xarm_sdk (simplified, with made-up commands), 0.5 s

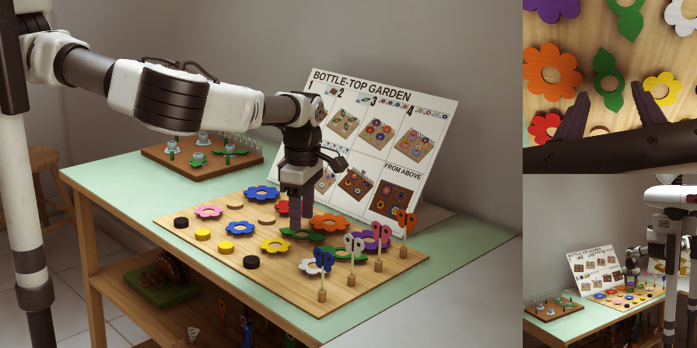R 599 -347 52, 0 -2 -100, -98 -21 1, 53. Base. Camera -360 -993 601, 73 57 -37, 61 -79 0
arm.set_servo_cartesian([599.0, -347.3, 51.7, 179.6, -0.8, -77.8])
arm.set_gripper_position(411)
base.move(0.0, 0.0, 0.0)

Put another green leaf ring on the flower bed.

arm.set_servo_cartesian([598.2, -346.2, 25.5, 179.8, -1.2, -78.3])
base.move(-0.1, -0.1, 0.0)
